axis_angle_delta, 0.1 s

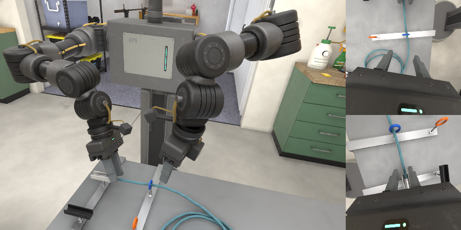R 566 57 55, 21 37 -90, 97 1 23, 26. L 586 219 142, -7 -21 -98, -96 28 1, 56. Camera 977 284 514, -86 -16 -48, -22 97 7

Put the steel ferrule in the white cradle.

right position: -1.4 -2.5 3.6; rotation: -0.80 0.48 -0.37 0.1; gripper: 4.5
left position: 0.0 0.0 0.1
